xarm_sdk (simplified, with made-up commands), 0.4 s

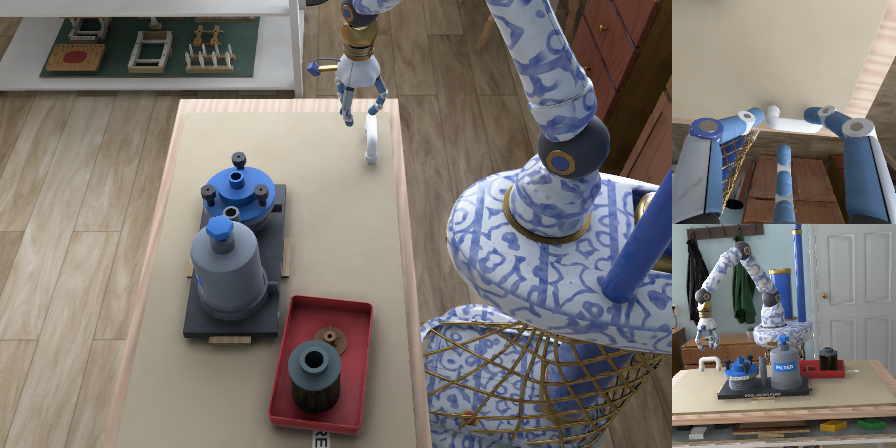R 463 -209 953, 1 1 -100, -19 -98 -1, 53, tips 0 -34 147, 30 17 146, -30 17 147. Base. Camera 268 817 1874, 14 -60 -78, -97 -23 0
arm.set_servo_cartesian([463.3, -208.6, 952.7, -179.5, -0.3, -10.7])
arm.set_gripper_position(317)
arm.move_thumb(0.0, -34.5, 146.7)
arm.move_index(30.2, 16.8, 146.4)
arm.move_middle(-29.8, 17.3, 146.7)
base.move(0.0, 0.0, 0.0)

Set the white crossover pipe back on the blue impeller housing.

arm.set_servo_cartesian([440.0, -277.6, 926.8, -179.7, -0.5, -43.1])
arm.set_gripper_position(316)
arm.move_thumb(0.0, -34.0, 146.6)
arm.move_index(30.0, 16.7, 146.4)
arm.move_middle(-29.4, 17.9, 146.9)
